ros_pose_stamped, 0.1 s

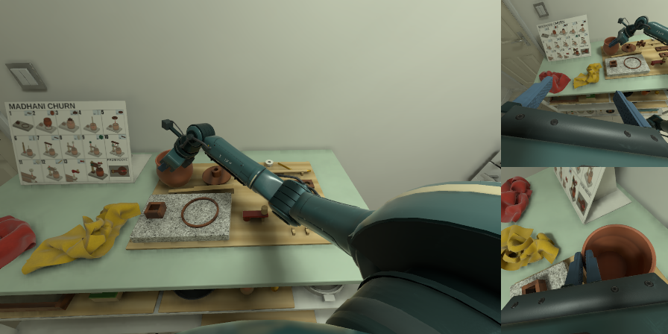R 687 -75 114, 53 53 -66, 70 -71 0, 8. L 305 306 402, 79 -34 -52, -56 -74 -37, 110. Base. Head -32 39. Camera 102 -46 520, 66 -42 -63, -54 -84 0
right_pose: {position: {x: 0.6871, y: -0.0753, z: 0.1138}, orientation: {x: -0.843, y: -0.346, z: -0.380, w: 0.157}}
right_gripper: {position: 0.0077}
left_pose: {position: {x: 0.3052, y: 0.3064, z: 0.4023}, orientation: {x: -0.793, y: 0.358, z: -0.492, w: 0.009}}
left_gripper: {position: 0.1100}
base: {forward: 0.0000, left: 0.0000, turn_left: 0.000}
head: {pan: -0.565, tilt: 0.676}

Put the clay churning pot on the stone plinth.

right_pose: {position: {x: 0.6863, y: -0.0748, z: 0.1218}, orientation: {x: -0.844, y: -0.344, z: -0.378, w: 0.160}}
right_gripper: {position: 0.0000}
left_pose: {position: {x: 0.3051, y: 0.3064, z: 0.4024}, orientation: {x: -0.793, y: 0.358, z: -0.492, w: 0.009}}
base: {forward: -0.0001, left: 0.0001, turn_left: 0.000}
